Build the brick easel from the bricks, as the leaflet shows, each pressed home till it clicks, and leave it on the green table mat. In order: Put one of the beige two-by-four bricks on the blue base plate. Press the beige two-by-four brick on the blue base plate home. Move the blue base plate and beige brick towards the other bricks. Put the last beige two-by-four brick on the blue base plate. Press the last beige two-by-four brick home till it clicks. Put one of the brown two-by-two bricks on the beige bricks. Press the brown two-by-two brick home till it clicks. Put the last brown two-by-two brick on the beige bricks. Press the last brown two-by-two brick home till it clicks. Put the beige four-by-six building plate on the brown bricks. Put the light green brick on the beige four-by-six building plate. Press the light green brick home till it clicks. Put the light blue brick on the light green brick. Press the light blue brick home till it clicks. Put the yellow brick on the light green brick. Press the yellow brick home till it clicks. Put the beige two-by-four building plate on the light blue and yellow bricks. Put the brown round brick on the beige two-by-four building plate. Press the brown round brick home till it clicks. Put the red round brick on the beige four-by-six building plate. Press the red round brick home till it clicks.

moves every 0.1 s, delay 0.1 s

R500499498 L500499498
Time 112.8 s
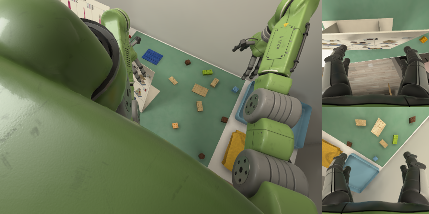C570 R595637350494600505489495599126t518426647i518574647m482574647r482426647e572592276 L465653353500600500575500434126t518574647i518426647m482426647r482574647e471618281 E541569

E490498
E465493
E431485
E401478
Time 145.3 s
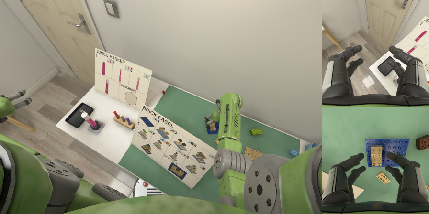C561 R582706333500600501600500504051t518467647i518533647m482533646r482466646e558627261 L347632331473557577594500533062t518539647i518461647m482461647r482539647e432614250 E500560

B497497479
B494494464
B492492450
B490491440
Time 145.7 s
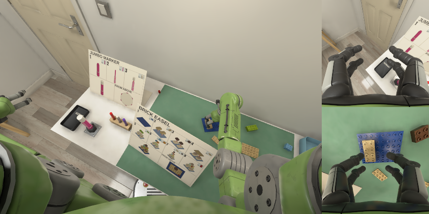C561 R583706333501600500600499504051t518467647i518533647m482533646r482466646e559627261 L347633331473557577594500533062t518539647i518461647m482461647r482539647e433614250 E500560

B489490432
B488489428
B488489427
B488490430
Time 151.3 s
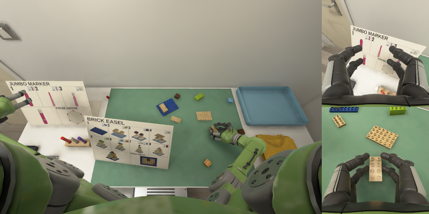C561 R584713327459567561583500555025t518479647i518520646m482523647r482477648e556638245 L347632331473557577594500533062t518539647i518461647m482461647r482539647e432614251 E500560

R500481499
R500481499m500496499
R500484500r500503499
R500490500r500504499
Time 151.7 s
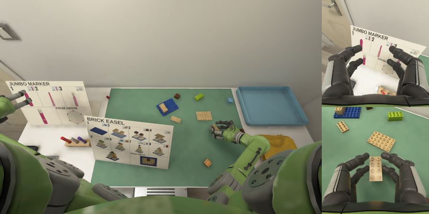C561 R584706327459567561583500555026t518479647i518521646m482523648r482478647e554636243 L347632331473557577594500533062t518539647i518461647m482461647r482539647e432614251 E500560

Rm500496499
Rm500495498r500504498
R501500499
R500500500r500505498
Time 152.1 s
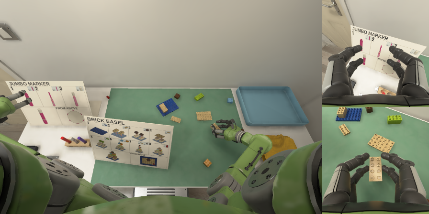C561 R584704327459567561583500555026t518479647i518521646m482522647r482478647e553635243 L347632331473557577594500533062t518539647i518461647m482461647r482539647e432614251 E500560

R493500507
R485500516
R478499527r500506499
R472499534501501500500m500495499
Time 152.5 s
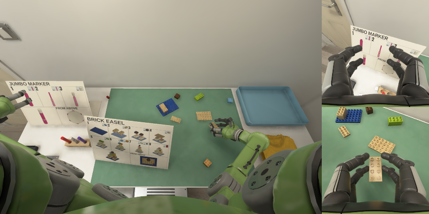C561 R581704331459567561583500556026t518479647i518521646m482522647r482478647e553636243 L347632331473557577594500533062t518539647i518461647m482461647r482539647e432614251 E500560

R468500537m500494498
R467499538r500506498
R467498539500501500500
R466498539501502500500r500507498
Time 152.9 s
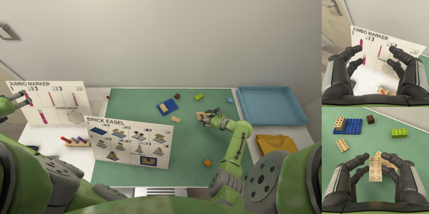C561 R568704346459567562583500555026t518479647i518521646m482522647r482478647e554636246 L347632331473557577594500534062t518539647i518461647m482461647r482539647e432614251 E500560

R464499536
R461499533
R458498529500501500500m500493498
R455498524500502500500r500507498
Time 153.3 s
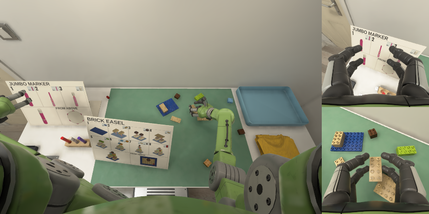C561 R555704360460567562584500554026t518479647i518521646m482522647r482478647e555636254 L347632331472557577594500534062t518539647i518461647m482461647r482539647e432614251 E500560

R453498520r500508498
R452499516501501501500
R453498514501501501500
R456500511m500492498
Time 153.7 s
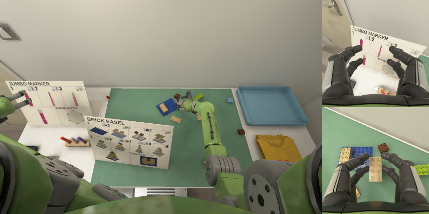C561 R533704372462567563585500552026t518479647i518521646m482522647r482478647e552635260 L347632331472557577594500534062t518539647i518461647m482461647r482539647e432614250 E500560

R469504508r500508498
R484510504500501500500
R495510500
R499507499r500509498
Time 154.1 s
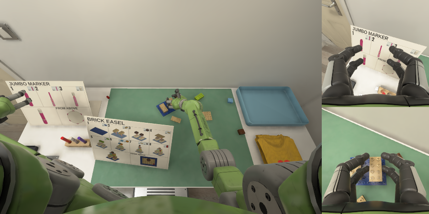C561 R519706376462567564586500551026t518479647i518521646m482522647r482478647e549635264 L347633331473557577594500534062t518539647i518461647m482461647r482539647e432614250 E500560

R501503499
R501501499m500491498
hold
hold
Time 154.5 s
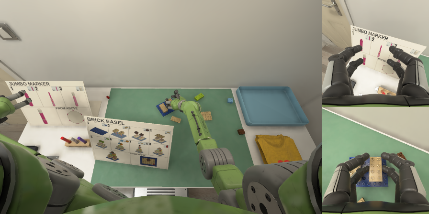C561 R518708376462567564586500551026t518479647i518521646m482522647r482479647e549635265 L347632331473557577594500533062t518539647i518461647m482461647r482539647e432614250 E500560

hold
R502501500
R503501501
R503502501501499501500m500490497
R502503501r500510497
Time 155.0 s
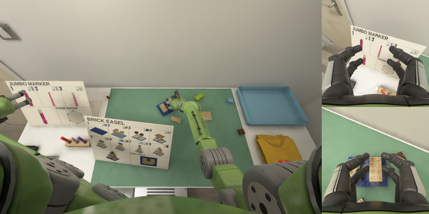C561 R519709376462567564586500551026t518479647i518521646m482522647r482478647e549635266 L347633331473557577594500533062t518539647i518461647m482461647r482539647e432614250 E500560

R501504500500500500500
R501505499
R501506498
R501505498
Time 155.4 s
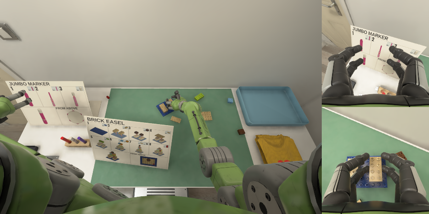C561 R519711376462567564586500551026t518479647i518521646m482522647r482479647e549636267 L347633331473557577594500533062t518539647i518461647m482461647r482539647e432614250 E500560

Rm500489497
hold
hold
Rt500497500i500503500m500492497r500508497
Rt500492500i500508501m500498498r500501498
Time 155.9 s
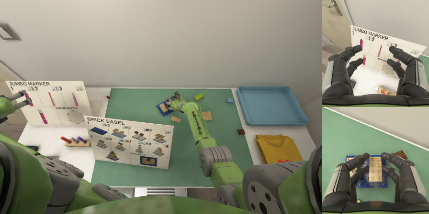C561 R519711377462567564586500551026t518479647i518521646m482521647r482479647e549636267 L347633331473557577594500533062t518539647i518461647m482461647r482539647e432614251 E500560

Rt500492500i500508500m500500498r500499498
R500502498m500502499r500498499
Rm500502499r500498499
Rm500503500r500496500
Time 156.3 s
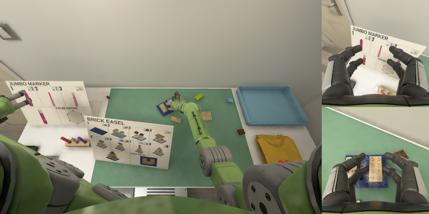C561 R519712376462567564586500551042t518471647i518529646m482523645r482476645e549636267 L347633331473557577594500533062t518539647i518461647m482461647r482539647e432614250 E500560

Rm500504501r500495501
Rm500505502
Rr500497501
Rr500498501
Rm500501500
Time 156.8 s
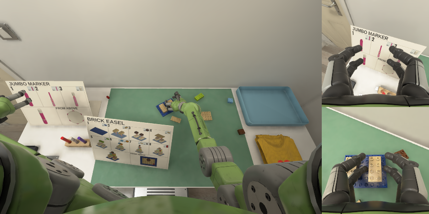C561 R519712376462567564586500551043t518471647i518529646m482529647r482472646e549636267 L347633331473557577594500533062t518539647i518461647m482461647r482539647e432614250 E500560

R501498499
R501493499
R501487499
R501483500
R502483500
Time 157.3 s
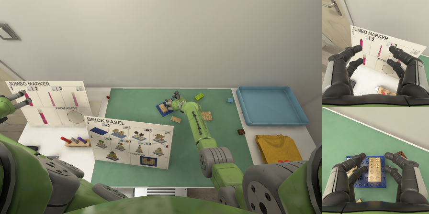C561 R519709376462567564586500551043t518471647i518529646m482529647r482471647e549635266 L347633331473557577594500533062t518539647i518461647m482461647r482539647e432614250 E500560

R507488504
R512496507
R515501509
R515503508
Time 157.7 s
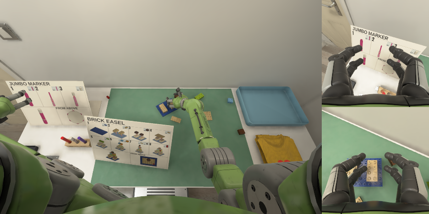C561 R522705378462567564586500551043t518471647i518529646m482529647r482471647e550634266 L347633331473557577594500533062t518539647i518461647m482461647r482539647e432614251 E500560

R510505505
R504507501
R501510497
R501512497
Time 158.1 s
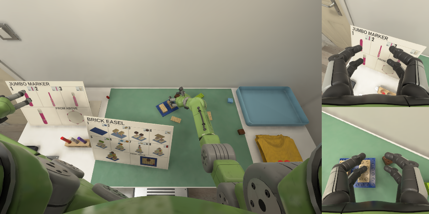C561 R526707380462567564586500551043t518471647i518529646m482529647r482470647e550635269 L347633331473557577594500533062t518539647i518461647m482461647r482539647e432614250 E500560

R501517495
R501522493
R502526492
R502529491r500498503
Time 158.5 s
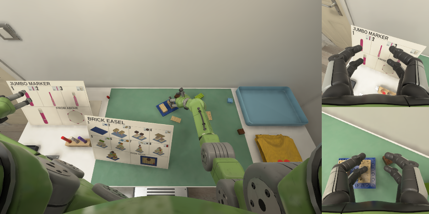C560 R526709382461565565586501551043t518471647i518529646m482529647r482472644e551635272 L347633332473557577594500533062t518539647i518461647m482461647r482539647e432615252 E500560

R502530491
R502527491r500500504
R501518493r500500505
R500509495
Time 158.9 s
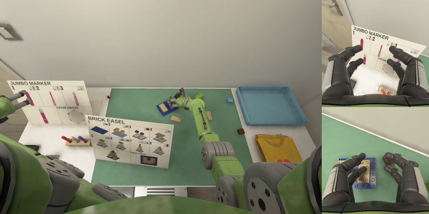C560 R526709383460564565586503550043t518471647i518529646m482529647r482470644e552636274 L347633332473557578594500533062t518539647i518461647m482461647r482539647e433615253 E500560

R500501497r500500504
R499494497
R499487490
R499483481
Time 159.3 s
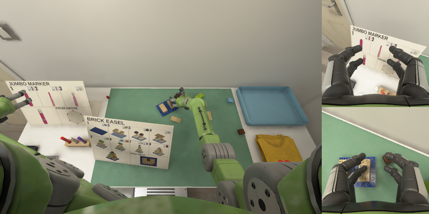C561 R526708380461567563586502551043t518471647i518529646m482529647r482470649e551635269 L347632331473557577594500533062t518539647i518461647m482461647r482539647e432614250 E500560

R499486468r500501498
R499490464
R500495475
R500498491
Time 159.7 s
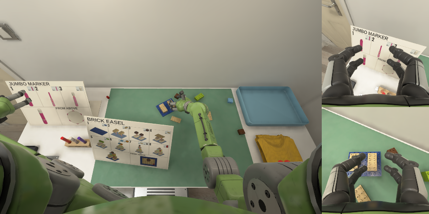C561 R525702369462567564586500551043t518471647i518529646m482529647r482471647e551635256 L347632331473557577594500533062t518539647i518461647m482461647r482539647e432614251 E500560

hold
hold
hold
hold
